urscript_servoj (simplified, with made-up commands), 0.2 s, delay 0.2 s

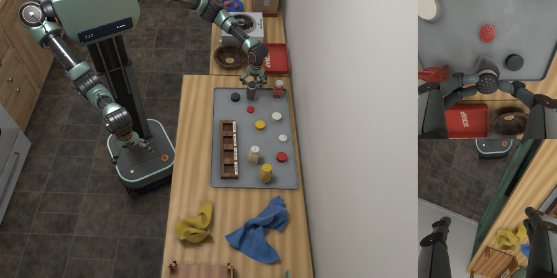R joints 46 -17 67 -13 -114 -83, 612 -99 1140, 0 0 -100, 0 100 0, 126, tips 0 -75 146, 12 74 147, -12 74 147. L joints 0 54 74 52 -85 46, 380 595 973, -8 2 -100, -52 -85 2, 31, tips 0 26 131, 12 -20 131, -12 -24 131. Torso joints 916. Base. Camera 1377 -131 2309, -50 24 -83, 45 90 -1
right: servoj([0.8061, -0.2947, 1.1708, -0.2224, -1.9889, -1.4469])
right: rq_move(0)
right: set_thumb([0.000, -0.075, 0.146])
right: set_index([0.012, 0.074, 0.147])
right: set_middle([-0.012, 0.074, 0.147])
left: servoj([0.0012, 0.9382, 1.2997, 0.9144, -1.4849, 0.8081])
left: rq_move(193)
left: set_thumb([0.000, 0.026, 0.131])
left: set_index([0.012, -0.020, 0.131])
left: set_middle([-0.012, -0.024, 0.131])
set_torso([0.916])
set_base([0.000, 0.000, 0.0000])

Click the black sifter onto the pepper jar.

left: servoj([0.0074, 0.9292, 1.2915, 0.9043, -1.4839, 0.8032])
left: rq_move(223)
left: set_thumb([0.000, 0.000, 0.114])
left: set_index([0.012, -0.001, 0.120])
left: set_middle([-0.012, -0.001, 0.120])
set_base([0.000, 0.000, 0.0001])
